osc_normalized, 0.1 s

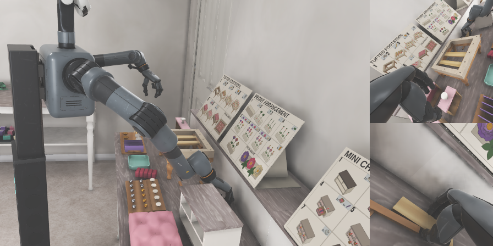R 568 -409 17, 0 -3 -100, 92 -39 1, 31, tips 16 20 123, 25 67 125, 6 69 124, -13 40 63. L 543 299 304, 0 -1 -100, -70 72 0, 42, tips 17 -17 123, 26 -76 125, 6 -76 124, -13 -41 66. Base. Camera -179 -1384 759, 47 83 -32, 88 -47 8

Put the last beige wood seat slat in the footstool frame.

[0.000, 0.002, 0.043, 0.000, 0.000, 0.000, 0.66, 0.000, 0.000, 0.000, 0.000, 0.000, 0.000, 0.000, 0.000, 0.000, 0.000, 0.000, 0.000, 0.000, 0.000, 0.000, 0.000, 0.000, 0.000, 0.13, 0.000, 0.000, 0.000, 0.000, 0.000, 0.000, 0.000, 0.000, 0.000, 0.000, 0.000, 0.000, 0.000, 0.000, 0.000]
